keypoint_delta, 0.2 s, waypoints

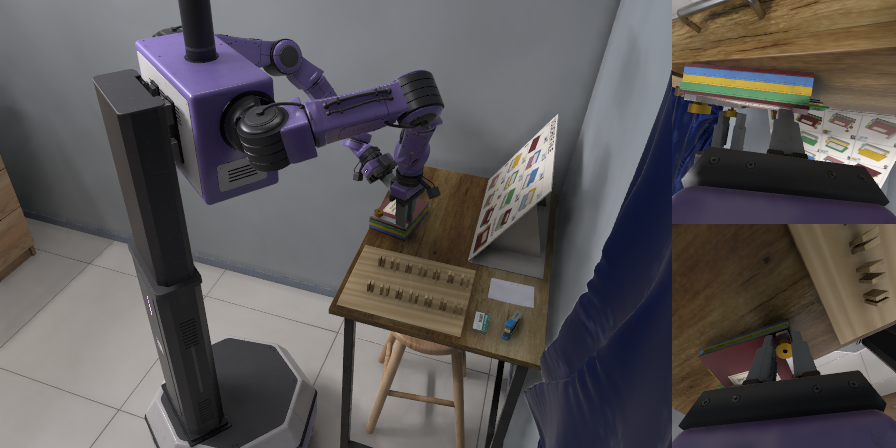R 200 924 1240, 0 100 0, -64 0 -76, 24. L 201 935 1381, 60 49 -63, 73 -1 69, 0. Base. Camera 992, 1 61 80, 100 -1 0

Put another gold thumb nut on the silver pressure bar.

R498500498489501471507500527 L500505500498502500498502500 B500500500
